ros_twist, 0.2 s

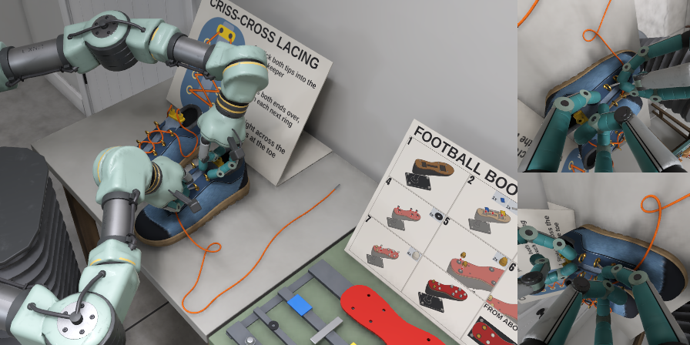R 508 7 107, 39 52 -76, -86 -9 -50, 7, tips 0 24 113, 5 2 144, -5 2 144. L 553 32 131, -36 -6 -93, -70 -64 31, 21, tips 0 -28 100, 12 -7 146, -11 -7 146. Base. Camera 543 -878 1000, 9 71 -70, 99 -13 0

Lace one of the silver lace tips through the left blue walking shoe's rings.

right_twist: {linear: {x: 0.000, y: 0.000, z: 0.000}, angular: {x: 0.00, y: 0.00, z: 0.00}}
right_gripper: {position: 0.001}
right_thumb: {thumb_x: 0.000, thumb_y: 0.000, thumb_z: 0.000}
right_index: {index_x: 0.052, index_y: 0.003, index_z: 0.037}
right_middle: {middle_x: -0.055, middle_y: -0.002, middle_z: 0.036}
left_twist: {linear: {x: 0.001, y: -0.003, z: -0.005}, angular: {x: 0.29, y: 0.16, z: 0.10}}
left_gripper: {position: 0.021}
left_thumb: {thumb_x: 0.000, thumb_y: 0.000, thumb_z: 0.000}
left_index: {index_x: 0.000, index_y: 0.000, index_z: 0.000}
left_middle: {middle_x: 0.000, middle_y: 0.000, middle_z: 0.000}
cmd_vel: {linear: {x: 0.000, y: 0.000}, angular: {z: 0.00}}
